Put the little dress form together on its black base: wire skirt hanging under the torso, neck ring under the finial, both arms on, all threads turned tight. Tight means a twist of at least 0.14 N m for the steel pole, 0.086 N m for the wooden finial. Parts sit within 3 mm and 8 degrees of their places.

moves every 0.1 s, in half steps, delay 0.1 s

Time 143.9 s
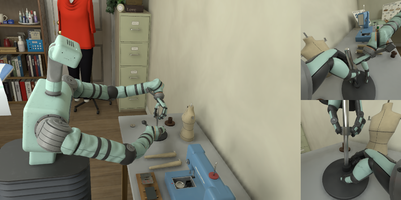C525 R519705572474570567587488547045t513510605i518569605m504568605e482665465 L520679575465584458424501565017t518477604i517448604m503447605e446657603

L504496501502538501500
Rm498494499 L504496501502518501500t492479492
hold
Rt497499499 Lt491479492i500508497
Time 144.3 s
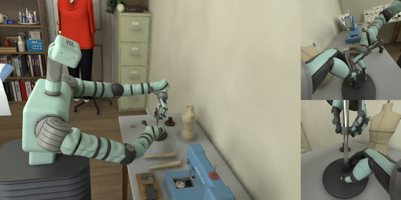C525 R519705572474570567587488547045t514511605i518569605m504569605e482665465 L520679575457584467440501580015t518476604i517450604m503447604e456649595

R499510496
R499510496t497498499 L501500498500500500500t490479492
Rt497498500
hold
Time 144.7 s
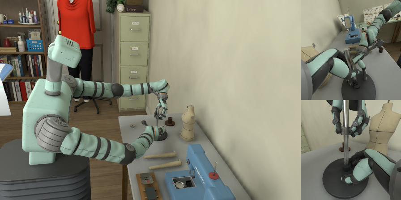C525 R519705572474570567587488547045t513511604i518569605m504569605e482665465 L519680574458584466440502580014t518475604i518451604m503447604e456649595

Lt490480491
R500502494t498498500 L503498503t495488496i500504498m500504498
R502488488t498497500 L505496504503500503500t499498500i500501500m500501500
R504472482m498494500 L505496504t500501500i500499500m500499500
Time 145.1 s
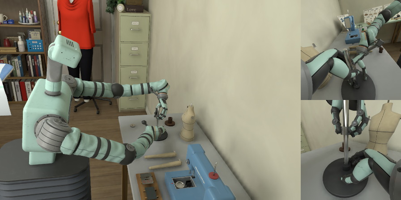C525 R520704571474570566587489547045t511510604i518569605m502565605e482665464 L520679575457584467440501580015t518476604i518450604m503446605e456649595

R504456480t501500500m500499500 Lt499501500i500498500
R504454480m501504500 L501490503t499501500i500498500m500498500
R501462484m502505500 L504476508t499500499i500498500m500497500
R497474489 L511464510502498501500t497504499i499493500m500492500
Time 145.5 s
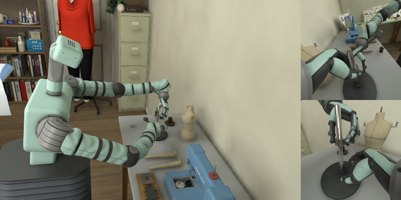C525 R521697568474570566588489547045t512509604i518569605m502566605e485663460 L521678576457584467441501580023t518481605i518446605m503445605e457647594

L513464511t495509499i499486500m500489500
L505474504m500490501e537418443
Lt497505501i500493501e520454464
R497496497
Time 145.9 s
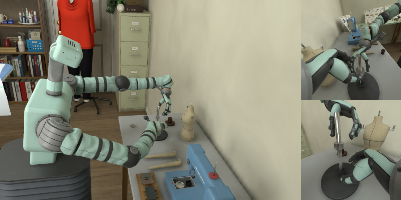C525 R521695567473570566588489547046t512509604i518569605m504568605e486662458 L525673578457584467440501580042t514488604i518433605m503434605e464633586

Lt499500500
hold
hold
hold
Rt501499501i500502501m500498500
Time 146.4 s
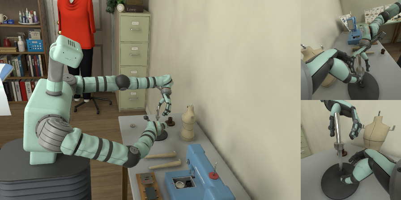C525 R521695567473570566588489547046t512509604i518569605m504568605e486662458 L524673578457584467440500580044t513489604i518433606m503432606e464631584

Rt500494501i498508501m500487494
Rt500487500i496515500m501474479
Rt500483499i496517498m501473466
Rt500486498i498512498m500483466
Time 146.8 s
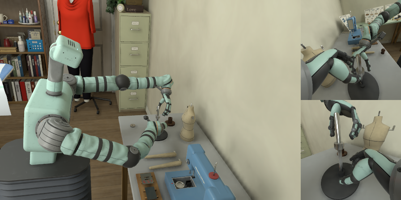C525 R521695567473570566588489547050t512501605i516580606m506548591e486662458 L524673578457584468440500580044t513489604i518433606m503432606e464631584

Rm501494479
Ri498502499m501499492
Rm500500497
hold
hold
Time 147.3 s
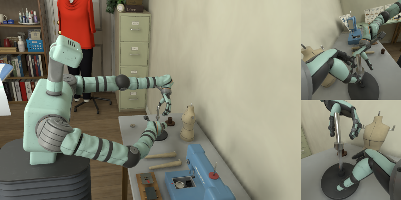C525 R521695567473570566588489547060t512490603i513588604m505537562e486662458 L524673578457584468440500580044t513489604i518433606m503432606e464631584

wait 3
R496496473500506500500t500509501i500494501 L492492498500492500500e475556546
R497494451499510502500i500489501 L489488501500484500500
R497492432497514503500t500508501i500488501 L484484505500478500500
R495492410497520503500t500506500i500493499 L486480506500470500500
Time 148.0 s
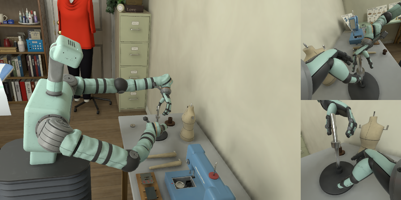C525 R521695560476570567590490542048t512497604i513579606m505537562e485666449 L524672579459584465434499575044t513489604i518433606m503432606e457643596

R494492395499522504500t500506500i500499499 L486476504498466499500
R495492391499524504500t500502500e483520408 L488474505497464501500
R496492389497524503500t500502500e480512412 L489476507497464501500
R496494389496524505500i500499500 L491476510496464501500
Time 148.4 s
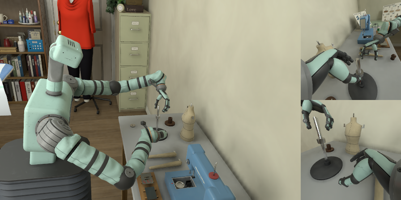C525 R521693541485571569596493528041t512502604i513575605m505537562e482671433 L522667580468584457419499559044t513489604i518433606m503432606e449649604

R497492392496524505500t500502500i500499500 L491472510496464501500
R497492390496524505500 L489472509496464501500
R496492389496524505500 L489474509496464501500
R495492391497524503500e467484420 L489474509494464500500
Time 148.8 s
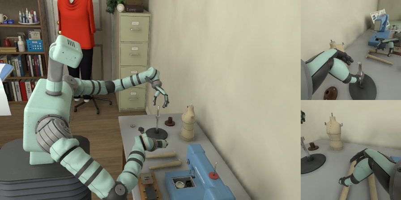C525 R521692517496572569599496510039t513504604i513575605m505537562e476673414 L521662582481583447406500534044t513489604i518433606m503432606e440652612

R497492392497524503500 L489476509494464500500
R497494392496524505500 L487478508494464500500
R497494392496524505500 L484480510494464500500
R497492390496524505500 L482482511494466500500
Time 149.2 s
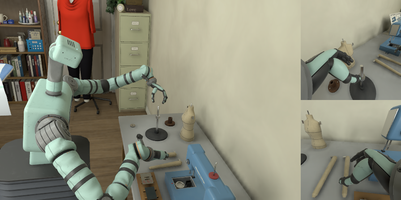C525 R521691493506574567600499492039t513504604i513575605m505537562e467669397 L519657584496581441400500507044t513489604i518433606m503432606e431653618

R497492390496524505500 L482482511492466499500
R497492392497524503500e453448437 L480482508492466499500
R497492392497524503500 L481484507492468499500
R497492392496524505500 L483486507494470498500
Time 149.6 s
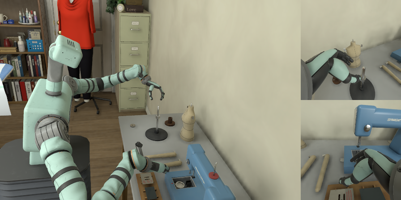C525 R521690470515576564597502474039t513504604i513575605m505537562e456660382 L516654586513577438402500480044t513489604i518433606m503432606e422652623

R497492390496526505500 L487488506496476499500
R499492391496528505500 L491490503496484499500
R503492392494528504500 L493494502498490499500
R505490392494530504500e469424479
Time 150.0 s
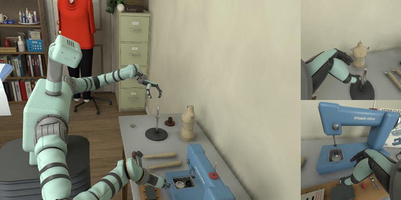C525 R521689446524578558590505456039t513504604i513575605m505537562e445646371 L514652588525575438407500463044t513489604i518433606m503432606e416651626

R509490394496532505500
R513490393494534504500
R517488394494536506500
R518488397494538506500
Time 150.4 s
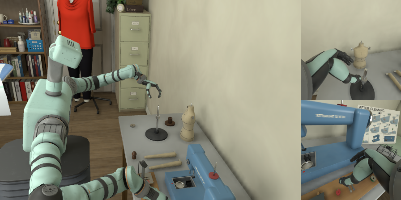C525 R524687423534580549577506437039t513504604i513575605m505537562e438630367 L514652588526574439408500461044t513489604i518433606m503432606e416651626

R519488401494538506500
R522488404494538506500
R526486407494538504500
R525486409494538504500
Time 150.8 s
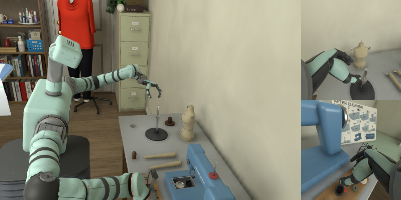C525 R529686401541584536557507418039t513504604i513575605m505537562e438621368 L514652588526574439408500461044t513489604i518433606m503432606e416651626

R524486413494538506500
R526486414494538506500
R527488414494538504500
R527488416494540504500
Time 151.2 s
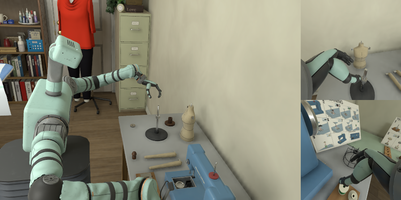C525 R536683379545587518529505404039t513504604i513575605m505537562e442627369 L514652588526575439408500461044t513489604i518433606m503432606e416651626

R527488414494540506500
R527488414494538506500
R526490420494536504500
R523490428495532503500
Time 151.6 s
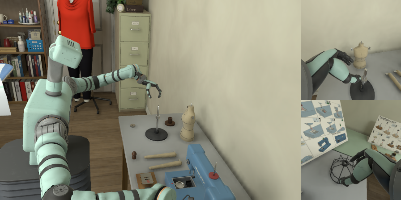C525 R543681360544590503501502400039t513504604i513575605m505537562e450637372 L514652588526575439408500461044t513489604i518433606m503432606e416651626

R518492445497526503500
R511494459497520503500
R505494477497512501500
hold
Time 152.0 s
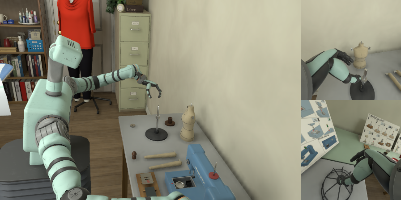C525 R546681350541591494485501401039t513504604i513575605m505537562e456640376 L514652588526575439408500461044t513489604i518433606m503432606e416651626

hold
R497496501498500499500
hold
hold
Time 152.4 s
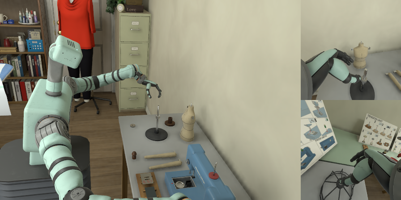C525 R547681348541591493483500402039t513504604i513575605m505537562e457641376 L514652588526575439408500461044t513489604i518433606m503432606e416651626

L497496503
hold
hold
R484496516 L496496501
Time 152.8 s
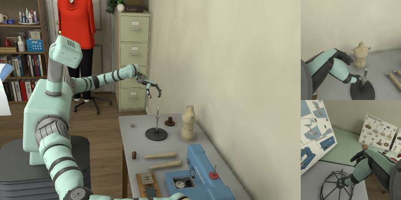C525 R547681348541591493483500402039t513504604i513575605m505537562e458641376 L514651588526575439408500461044t513489604i518433606m503432606e416651626

R471498533
R469498532501500498500
R475498526
R486498517
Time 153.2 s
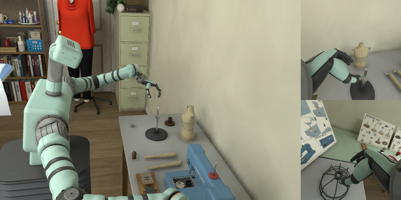C525 R542681354542590492483500402039t513504604i513575605m505537562e453639374 L513651588526575439408500461044t513489604i518433606m503432606e416651626

hold
hold
hold
hold
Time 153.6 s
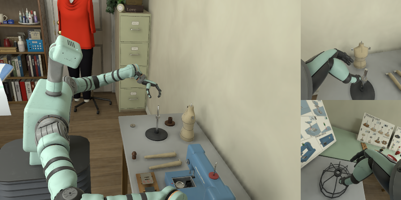C525 R541681355542591493483500402039t513504604i513575605m505537562e452638373 L514651588526575439408500461044t513489604i518433606m503432606e416651626

hold
L497498501
R497496503
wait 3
R507518498
